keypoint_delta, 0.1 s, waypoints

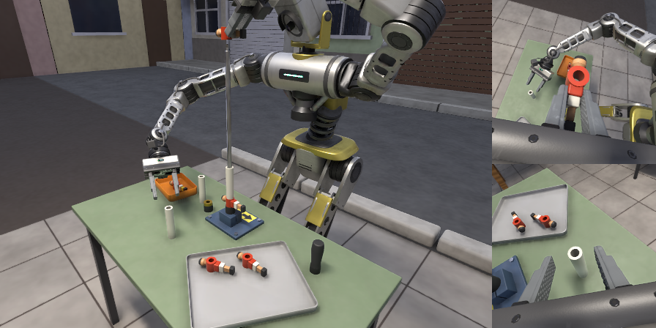R -243 462 801, 28 57 -77, -94 0 -34, 54. L -30 5 822, -50 71 50, 71 0 71, 19. Base. Camera 1224, 0 41 91, 100 -1 0

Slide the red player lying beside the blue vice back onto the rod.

R500504498 L500502500496500497503500504 B500500500
